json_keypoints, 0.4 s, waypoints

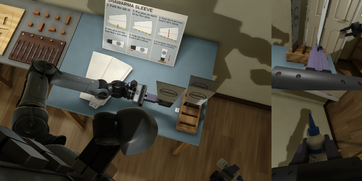R 408 -407 916, 78 -32 -54, -60 -13 -79, 39. L 490 31 930, 34 -94 -1, -94 -34 0, 2. Base. Camera 115 -103 2091, 28 21 -94, 58 -81 0
{"right": {"points": [315.0, -367.6, 980.9, 425.9, -402.6, 939.2, 390.5, -410.5, 893.0]}, "left": {"points": [449.3, 143.9, 931.1, 479.3, 27.1, 929.8, 500.2, 34.6, 929.8]}, "base": [0.0, 0.0, 0.000]}

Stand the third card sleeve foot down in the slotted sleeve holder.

{"right": {"points": [314.4, -368.6, 981.3, 413.9, -406.1, 924.8, 401.2, -408.9, 908.2]}, "left": {"points": [492.9, 22.3, 905.3, 524.4, -93.9, 903.5, 543.4, -87.0, 903.4]}, "base": [-0.5, -1.0, 0.002]}
